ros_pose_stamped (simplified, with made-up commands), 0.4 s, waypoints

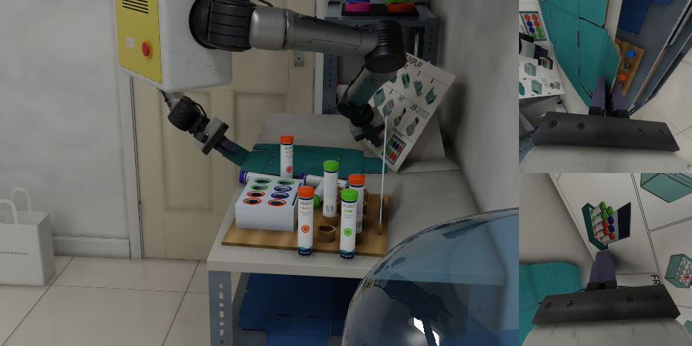R 615 -57 903, 62 12 -77, 69 -55 47, 0. L 231 127 883, 61 -50 -62, -46 41 -79, 7. Base. Camera -741 -1607 1528, 49 80 -34, 85 -52 0
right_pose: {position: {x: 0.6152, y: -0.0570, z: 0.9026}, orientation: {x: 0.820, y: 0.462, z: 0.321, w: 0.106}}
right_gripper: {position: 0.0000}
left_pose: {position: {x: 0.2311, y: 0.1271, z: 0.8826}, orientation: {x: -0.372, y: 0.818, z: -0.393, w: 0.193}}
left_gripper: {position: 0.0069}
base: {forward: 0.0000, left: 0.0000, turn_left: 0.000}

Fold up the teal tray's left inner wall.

right_pose: {position: {x: 0.6222, y: -0.0636, z: 0.8996}, orientation: {x: 0.818, y: 0.462, z: 0.323, w: 0.112}}
left_pose: {position: {x: 0.2313, y: 0.1268, z: 0.8767}, orientation: {x: -0.384, y: 0.821, z: -0.383, w: 0.180}}
left_gripper: {position: 0.0002}
base: {forward: 0.0001, left: 0.0000, turn_left: 0.000}
